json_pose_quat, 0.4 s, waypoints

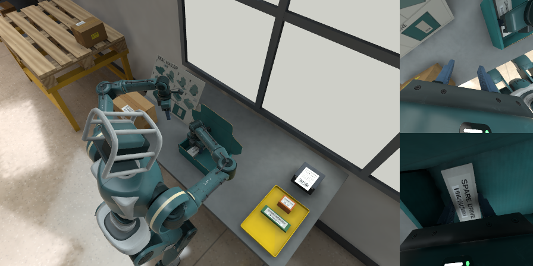R 455 52 18, 1 0 -100, -2 -100 0, 49. L 432 248 190, -1 -9 -100, -67 -74 7, 55. Base. Camera -117 -547 1234, 43 43 -79, 70 -71 -1
{"right": {"position": [0.455, 0.052, 0.018], "rotation": [0.002, -1.000, 0.009, -0.006], "gripper": 0.049}, "left": {"position": [0.432, 0.248, 0.190], "rotation": [0.043, 0.932, -0.359, 0.009], "gripper": 0.055}, "base": [0.000, 0.000, 0.000]}

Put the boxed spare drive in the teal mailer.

{"right": {"position": [0.456, 0.050, 0.018], "gripper": 0.065}}
